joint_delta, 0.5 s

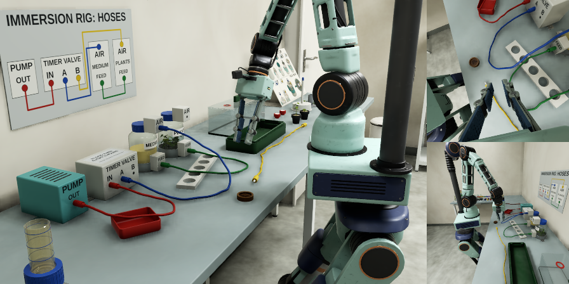R joints 28 7 -19 137 31 51 -137, 291 -125 130, 16 36 -92, 92 -39 1, 26. Torso joints 368. Base. Camera 111 1126 495, 20 -94 -29, -98 -21 -1

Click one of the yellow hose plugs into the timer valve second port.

R539588514526498459280500 B500500500
